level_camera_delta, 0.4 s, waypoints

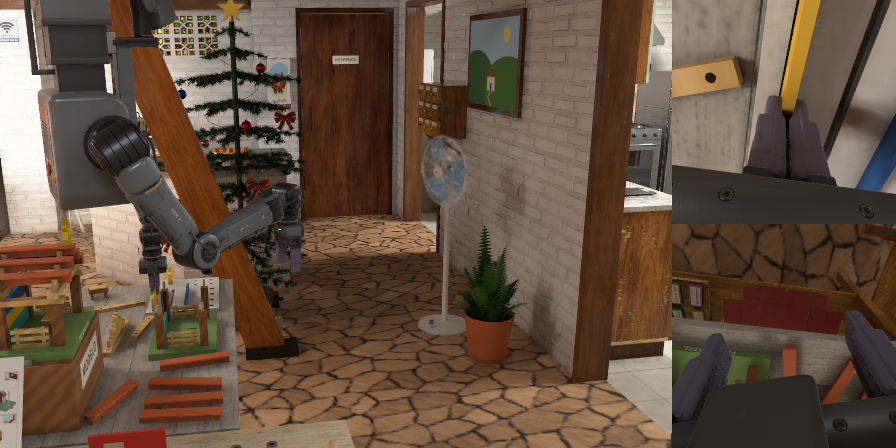R -149 613 1928, 0 100 0, 46 0 -89, 94. L -668 838 2331, 0 100 0, 99 0 16, 7. Base. Camera 1692, 0 25 97, 100 1 0

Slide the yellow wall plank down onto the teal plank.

L509419475500500500493 B500500500
